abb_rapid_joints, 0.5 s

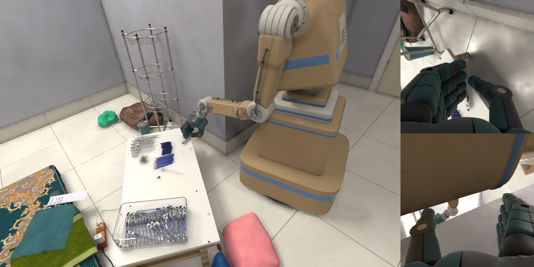R joints -5 10 60 130 -110 -129, 237 -125 207, 23 83 50, 1 -52 85, 156, tips 0 -96 181, 43 93 184, 14 93 184, -14 93 184, -43 93 184. L joints 20 -5 79 -12 -53 14, 591 174 19, 48 4 -87, -87 -8 -49, 3, tips 0 16 178, 43 -13 183, 14 -13 183, -14 -13 183, -43 -13 183. Torso joints 143. Camera -122 1029 847, 48 -64 -60, -83 -54 -9
T_ROB_R: MoveAbsJ [-4.7,10.2,59.9,129.7,-109.7,-129.2], vmax, fine, tool0;
T_ROB_R: g_MoveTo 156.4;
T_ROB_R: Set_thumb [0.0,-95.9,180.6];
T_ROB_R: Set_index [42.7,93.0,183.6];
T_ROB_R: Set_middle [14.2,93.0,183.6];
T_ROB_R: Set_ring [-14.2,93.0,183.6];
T_ROB_R: Set_little [-42.7,93.0,183.6];
T_ROB_L: MoveAbsJ [20.0,-4.6,79.2,-12.1,-53.4,14.3], vmax, fine, tool0;
T_ROB_L: g_MoveTo 3.0;
T_ROB_L: Set_thumb [0.0,15.9,178.4];
T_ROB_L: Set_index [42.7,-12.9,183.2];
T_ROB_L: Set_middle [14.2,-12.9,183.2];
T_ROB_L: Set_ring [-14.2,-12.9,183.2];
T_ROB_L: Set_little [-42.7,-12.8,183.2];
Set_torso [143.1];

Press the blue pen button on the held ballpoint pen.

T_ROB_R: Set_thumb [0.0,-95.8,180.6];
T_ROB_R: Set_index [42.7,92.8,183.7];
T_ROB_R: Set_middle [14.2,92.8,183.7];
T_ROB_R: Set_ring [-14.2,92.8,183.7];
T_ROB_R: Set_little [-42.7,92.8,183.7];
T_ROB_L: MoveAbsJ [19.8,-0.9,89.3,0.2,-67.2,9.6], vmax, fine, tool0;
T_ROB_L: g_MoveTo 0.0;
T_ROB_L: Set_thumb [0.0,3.5,173.3];
T_ROB_L: Set_index [42.7,-5.2,180.3];
T_ROB_L: Set_middle [14.2,-6.1,180.7];
T_ROB_L: Set_ring [-14.2,-6.1,180.7];
T_ROB_L: Set_little [-42.7,-6.1,180.7];
